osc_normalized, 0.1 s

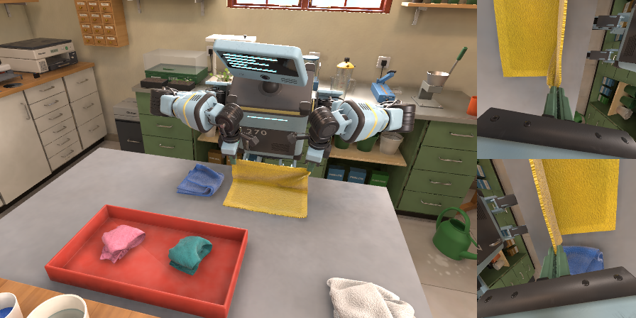R 436 -86 927, -34 0 -94, 94 0 -34, 3. L 441 192 943, -33 -5 -94, -94 14 32, 2. Base. Camera 1348 124 1476, -85 -18 -50, -22 98 2

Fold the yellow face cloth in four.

[0.057, 0.003, -0.031, 0.000, 0.026, 0.000, 0.96, 0.056, 0.002, -0.032, 0.010, 0.024, 0.012, 0.98, 0.000, 0.000, 0.000]
